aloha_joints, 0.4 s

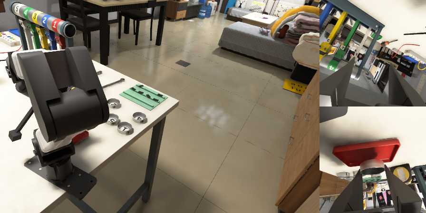R joints 66 -41 151 55 126 63, 181 -200 46, 63 -5 -78, 5 100 -2, 49. L joints -27 -62 141 44 60 1, 258 305 176, 87 -11 -47, -2 96 -28, 75. Camera -192 -645 511, 77 29 -56, 43 -89 14
[-0.472, -1.083, 2.468, 0.761, 1.047, 0.010, 1.00, 1.145, -0.713, 2.630, 0.957, 2.202, 1.105, 0.66]

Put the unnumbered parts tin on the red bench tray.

[-0.472, -1.083, 2.468, 0.761, 1.047, 0.010, 1.00, 1.160, -0.678, 2.701, 0.866, 2.211, 1.121, 0.61]
